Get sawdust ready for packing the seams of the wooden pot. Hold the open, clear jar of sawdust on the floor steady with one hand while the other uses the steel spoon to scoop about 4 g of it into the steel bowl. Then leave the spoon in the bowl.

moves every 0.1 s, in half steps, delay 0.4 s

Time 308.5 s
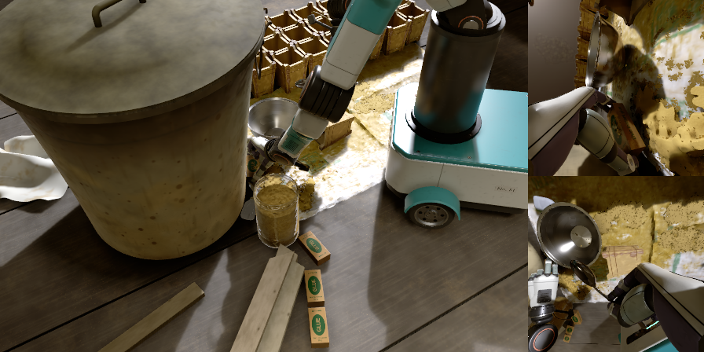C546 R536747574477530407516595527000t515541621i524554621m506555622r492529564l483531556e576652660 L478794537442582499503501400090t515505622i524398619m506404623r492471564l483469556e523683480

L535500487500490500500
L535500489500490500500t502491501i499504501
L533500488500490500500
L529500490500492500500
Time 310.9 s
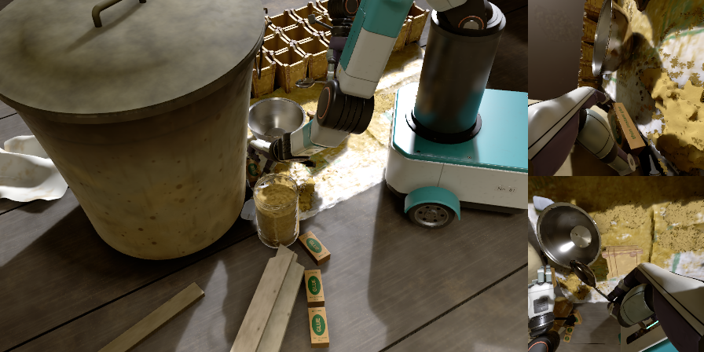C546 R536747574477530408516595527000t515541621i524554621m506555622r492529564l483531556e577652660 L479789528444582487524501403089t516505622i523398620m506404623r492471564l483469556e532683468

L494522504
R500498500 L500512494
L501502486
L507500479500498498500
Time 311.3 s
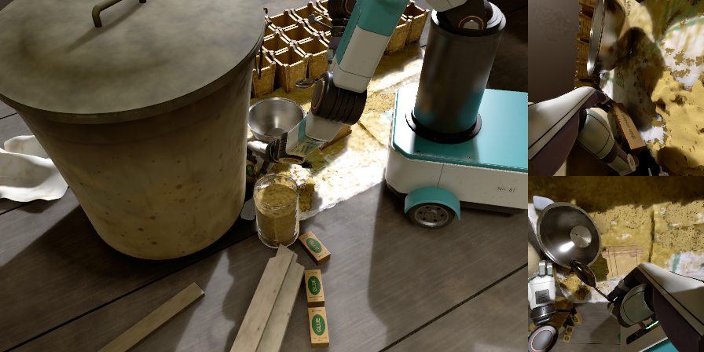C546 R536747574477530407516595527000t515541621i524554621m506555622r492529564l483531556e576652660 L476795532444582487524501403089t516505622i523398620m506404623r492471564l483469556e530685479

L509500479500496498500
L509500479500494500500
L509500481500492502500
L511500483500492500500
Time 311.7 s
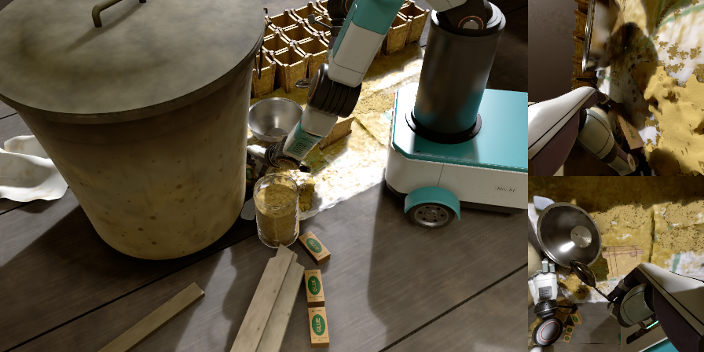C546 R536747574477530407516595527000t515541621i524554621m506555622r492529564l483531556e576652660 L475798531444582487524501403089t515505622i523398620m506404623r492471564l483469556e528685484

L511498481500492500500
L511498481500492500500
L511500483500490500500
L511498483500490500500
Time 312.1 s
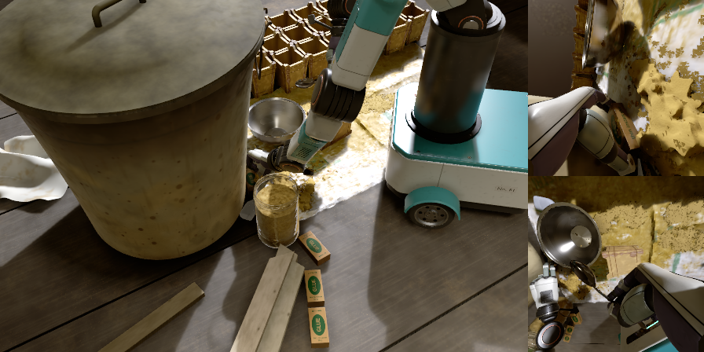C546 R536747574477530407516595527000t515541621i524554621m506555622r492529564l483531556e576652660 L477798527445582485528501404089t515505622i523398620m506403623r492471564l483469556e530685480

L513498483500492500500
L513500485500492502500
R500500500 L515500487500492502500
L517500489500494500500
